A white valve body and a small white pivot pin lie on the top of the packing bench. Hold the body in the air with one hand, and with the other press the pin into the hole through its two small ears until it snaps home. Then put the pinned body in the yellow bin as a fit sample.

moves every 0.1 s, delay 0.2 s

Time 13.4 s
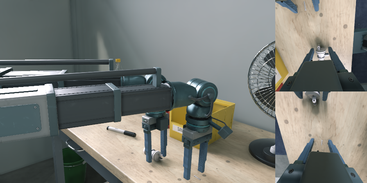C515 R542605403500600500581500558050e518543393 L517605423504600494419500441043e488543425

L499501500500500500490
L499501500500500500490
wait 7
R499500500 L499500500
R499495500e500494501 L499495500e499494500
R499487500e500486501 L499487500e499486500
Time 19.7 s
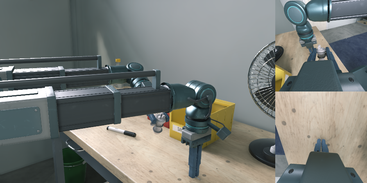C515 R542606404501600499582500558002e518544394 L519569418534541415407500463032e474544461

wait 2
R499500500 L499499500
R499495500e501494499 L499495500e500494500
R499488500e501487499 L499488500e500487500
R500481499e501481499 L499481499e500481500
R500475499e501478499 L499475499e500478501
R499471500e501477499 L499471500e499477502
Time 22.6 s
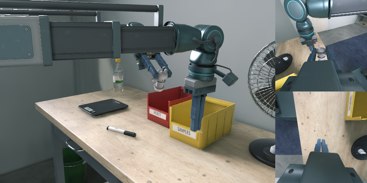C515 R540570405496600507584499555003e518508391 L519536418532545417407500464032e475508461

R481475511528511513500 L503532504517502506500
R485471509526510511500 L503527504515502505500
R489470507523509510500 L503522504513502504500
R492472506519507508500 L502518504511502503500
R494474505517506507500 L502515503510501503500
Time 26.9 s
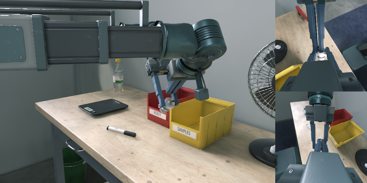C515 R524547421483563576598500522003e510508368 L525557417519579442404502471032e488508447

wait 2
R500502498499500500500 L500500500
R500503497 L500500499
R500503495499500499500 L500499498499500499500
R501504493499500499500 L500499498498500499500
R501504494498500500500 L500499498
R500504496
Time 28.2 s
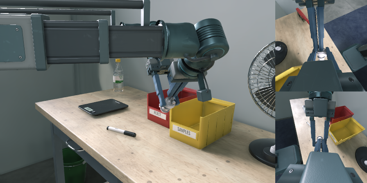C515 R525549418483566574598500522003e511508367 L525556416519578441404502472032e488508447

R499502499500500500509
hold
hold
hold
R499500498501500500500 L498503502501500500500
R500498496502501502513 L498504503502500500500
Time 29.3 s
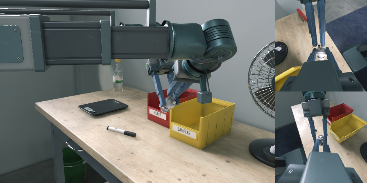C515 R526547414478562575597524509013e516508362 L525555415520576438404502471032e488508447

R503491483492525537500 L503485485490500497500
R503490483493527537500 L503485486491500497500
R502490484494528535500 L503485488491500498500
R502492486495527532500 L502487490492500498500
R501494490496523527500 L501489492494500498500
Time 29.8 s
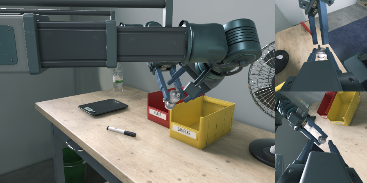C515 R528542405473555579555577466052e519508352 L527548407523564427404501471032e488508447

R500498498497514516500 L500493494496500498500
R498502505498506505500 L500496496497500499500
R497504508498501500500 L500498498
R497504506 L499498499499500500500
L499499499499500500500
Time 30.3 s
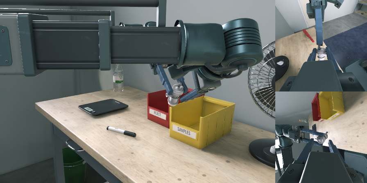C515 R528540403479551583517586451052e516508349 L528543404525557421404501471032e488508447

R499501501
hold
hold
R499501500500500500471
hold
hold
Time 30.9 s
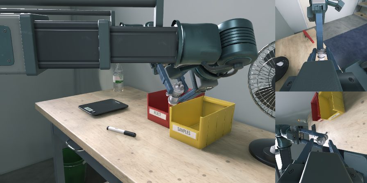C515 R528541405479552583517585450052e515508351 L528542403524556421404500471032e488508447

hold
hold
R499502501
hold
hold
R499502501499500500522
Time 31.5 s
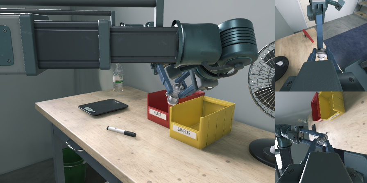C515 R528541405479552583518585450030e515508351 L528543404524557421404500471032e488508447

hold
hold
hold
hold
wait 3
R500499497501500500500 L499502501501500500500
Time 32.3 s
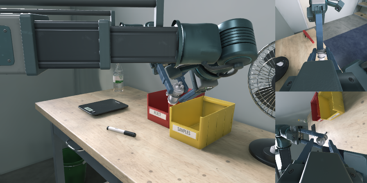C515 R528541405479553582518585450052e516508351 L528542403525555420404500471032e488508447

R501498493 L499503502
R502496487502500501500 L498505503503500501500
R504494481503500501500 L498508504504500501500
R505493476504500501500 L498509505504500501500
R506493475504500501500 L498509505504500501500
R504495482503500501500 L498507504503500501500
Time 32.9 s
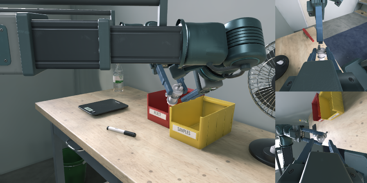C515 R529538398479550584517587453052e518508344 L528544405524559423404501471032e488508447

R501498492
R499500498
hold
hold
L499510508505498503500
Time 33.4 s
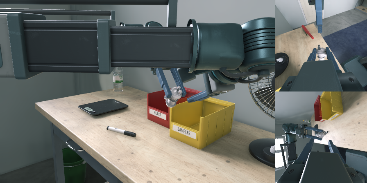C515 R531537392478546586516589456052e519508339 L527546406523562425404501471032e488508447

L500520518510495506500
L503530532517492509500
L507536544522489512500
L514536553524486513500
L520531558524485511500
L526525559523485509500
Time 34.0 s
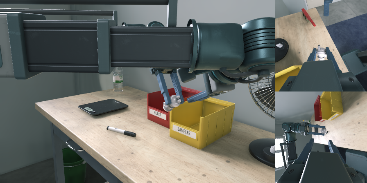C515 R531537392478546586516589456052e519508339 L529557418522579443408497460032e491508448

L531518558522486508500
L535513556520487506500
L538509553518488504500
L538506547516489502500
L535503540513491502500
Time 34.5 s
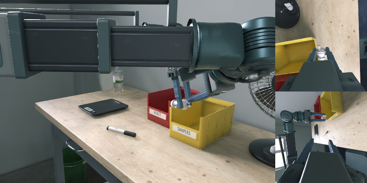C515 R531537392478546586516589456052e519508339 L546569451517598487423505436032e513508454

L526502529510493501500
L516501518506496500500
L507501508503498499500
hold
hold
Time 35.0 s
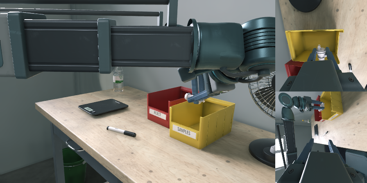C515 R531537392478546586516589456052e519508339 L560569467514599506431515429032e526508457

hold
R499502500 L499503499
R499507500e500507500 L499508499e500507500
R499514500e500514500 L499515500e501514500
R499522500e499519500 L499522500e501519500
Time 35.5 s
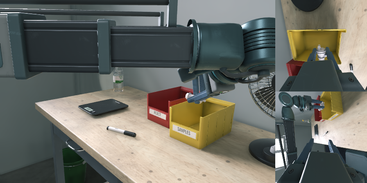C515 R531537392478546586516589456052e519508339 L561570467515599507432516428032e526508457

R499527500e499523501 L499527500e502523501
R499530500e499523502 L499530500e503523501
R499529500e499523501 L500530500e503523501
R499528500e499523501 L500530500e502523501
R499527500502500500500e499523500 L499530500e501523500
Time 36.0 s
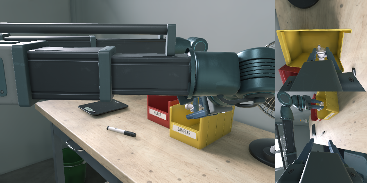C515 R531549392478547585516588455052e519518339 L561581467514599507432515428032e527518457

R499525500e500523500 L499529500e500523500
R499526500e500523500 L499530500e501523500
R499526499e500523500 L499529500e501523500
R499526500e500523500 L499529500e501523500
R499525500e500523500 L499528500e500523500
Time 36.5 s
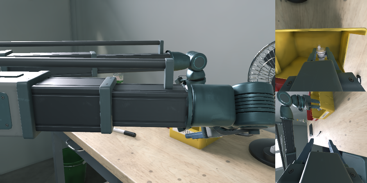C515 R531563392479548585516588455052e519533339 L561595467514599507432515428032e527533457

R499521500e500523499 L499524500e499523499
R499514500e500517498 L499517500e499517499
R499506500
hold
hold
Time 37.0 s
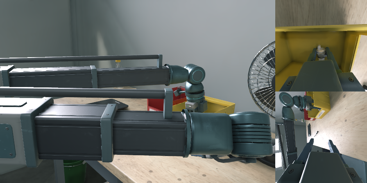C515 R531571392478546586516589457052e519542339 L561604467515599508432516428032e526542457

hold
L499501500500500500513
hold
hold
hold
hold
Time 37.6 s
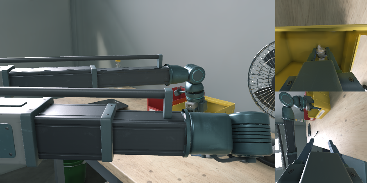C515 R531571392478546586516589457052e519542339 L561604467515599507432516428040e526542457

hold
hold
hold
hold
hold
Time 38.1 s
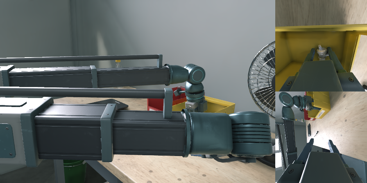C515 R531571392478546586516589457052e519542339 L561604467515599507432516428045e526542457

R499497500e500496500 L499497500e501496500
R499490500e500489500 L500490500e501489500
R499482500e500482500 L499482500e501482500
R499476500e500478499 L499476500e499478499
R499471500e501477498 L499471500e498477499
R499472499e501477498 L499471500e499477499
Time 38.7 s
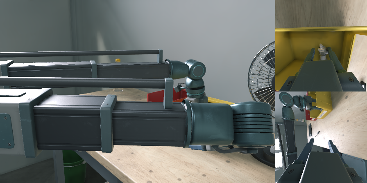C515 R531564392478546586516589457052e519536339 L561597467515599508432516428045e526536457

R499474500e500477499 L499472500e499477499
R499475500e500477500 L499471500e500477500
R499475500e500477500 L499472500e500477500
R499476500e500477500 L499472500e500477500
R499476500e500477500 L500472500e501477500
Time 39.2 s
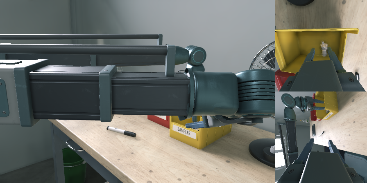C515 R531552392478544587515590458052e519526339 L561586467516598508432517428045e526526456

R499475500e500477500 L499472500e500477500
R499477500e500477500 L499474500e501477500
R499483500e500478502 L499479500e503478501
R499491500e500487502 L499488500e503487501
hold
